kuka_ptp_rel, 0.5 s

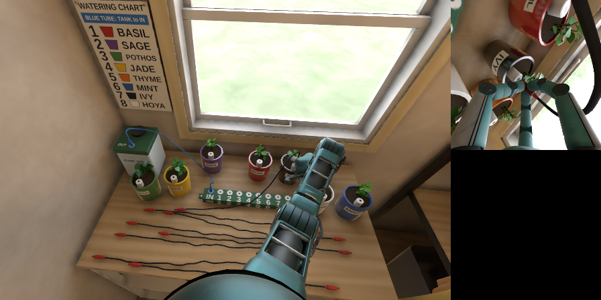R joints 27 44 55 7 -94 -34, 672 -213 162, 74 14 -66, 66 6 75, 8, tips 0 -12 148, 11 6 149, -11 6 150. Torso joints 705. Base. Head 6 48. Camera 108 9 838, 66 7 -75, 11 -99 0

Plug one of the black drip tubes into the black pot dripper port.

PTP_REL {A1 0.01, A2 0.35, A3 -3.52, A4 0.06, A5 2.81, A6 -0.11}
GRIP(26.6)
